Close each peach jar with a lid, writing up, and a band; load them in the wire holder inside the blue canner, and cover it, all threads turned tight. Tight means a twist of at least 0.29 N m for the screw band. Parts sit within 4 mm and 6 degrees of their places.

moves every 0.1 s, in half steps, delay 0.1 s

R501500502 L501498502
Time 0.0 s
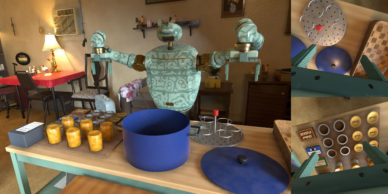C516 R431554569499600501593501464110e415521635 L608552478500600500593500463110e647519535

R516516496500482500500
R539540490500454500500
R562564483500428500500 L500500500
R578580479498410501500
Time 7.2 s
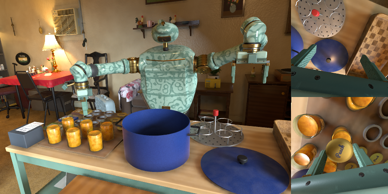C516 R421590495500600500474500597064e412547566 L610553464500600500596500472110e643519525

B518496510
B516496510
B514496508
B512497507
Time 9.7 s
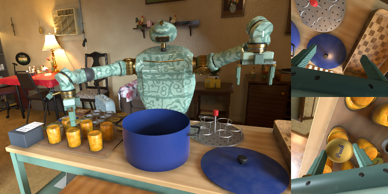C516 R411595474500600500470500595064e412550546 L612552457500600500597500477110e642519519

R496516500
R500510500
hold
R501502502
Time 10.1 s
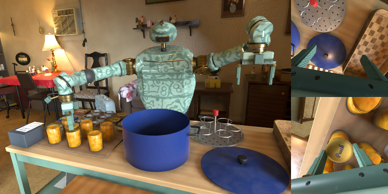C516 R409598474500600500470500595064e412552546 L612552457500600500597500477110e642519519

hold
hold
R501500502
R501498502502500499516
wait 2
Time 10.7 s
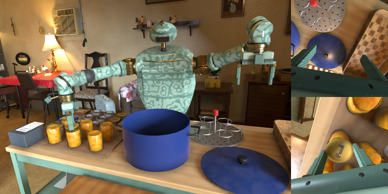C516 R409598474500600500470500595076e412552546 L612552457500600500597500477110e642519519

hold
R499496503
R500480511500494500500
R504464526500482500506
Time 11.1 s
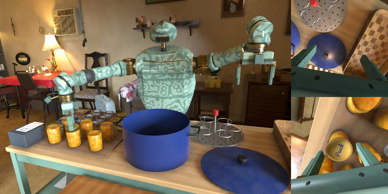C516 R409598474500600500469500595080e412551546 L612552457500600500597500477110e642519519

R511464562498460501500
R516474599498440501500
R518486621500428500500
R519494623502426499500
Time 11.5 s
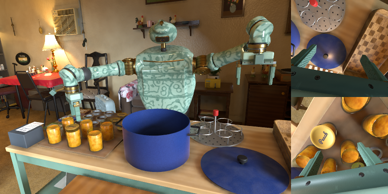C516 R412592489499600499440500580086e404550558 L612552457500600500597500477110e642519519

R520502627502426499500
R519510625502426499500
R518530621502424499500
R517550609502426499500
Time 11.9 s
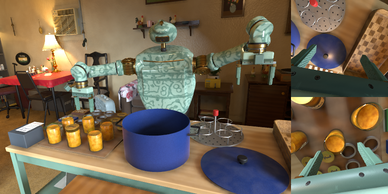C516 R416593516499600499407500537086e395551581 L612552457500600501597500477110e642519519

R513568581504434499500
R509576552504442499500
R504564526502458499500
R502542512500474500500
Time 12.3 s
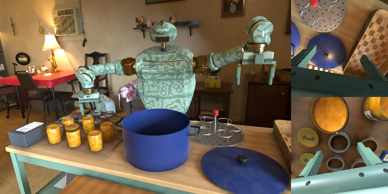C516 R418608531500600500400500492086e393552598 L612552457500600500597500477110e642519519

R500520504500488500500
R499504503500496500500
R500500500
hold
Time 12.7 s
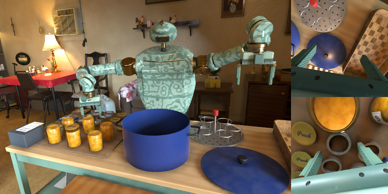C516 R418611531500600500401500483086e393553599 L612552457500600500597500477110e642519519

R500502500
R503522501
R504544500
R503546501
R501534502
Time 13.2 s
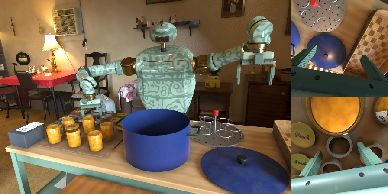C516 R419616531500600500401500484086e393554599 L612552457500600500597500477110e642519519

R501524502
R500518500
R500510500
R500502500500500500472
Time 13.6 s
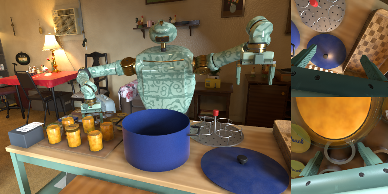C516 R419622531500600500401500484086e393556598 L612552457500600500597500477110e642519519

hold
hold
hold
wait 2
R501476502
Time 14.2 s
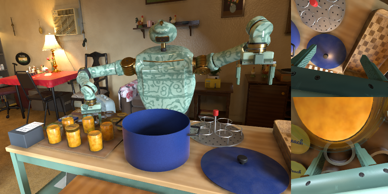C516 R419623531500600500401500484070e393556598 L612552457500600500597500477110e642519519

R500448500
R500416496
R499394485
R496388465500498500500e499482464
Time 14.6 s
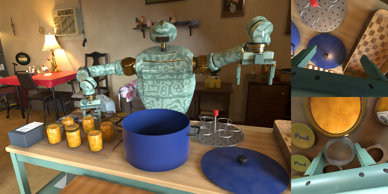C516 R419613531500600500401500484070e393554599 L612552457500600500597500477110e642519519

R493402441
R487436413502498499500
R483470391
R483492380500498500500
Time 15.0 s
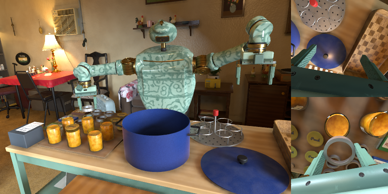C516 R417593519500600500402500482070e394552586 L612552457500600500597500477110e642519519

R481500377
R481504377
R481504381498498501500
R484504399
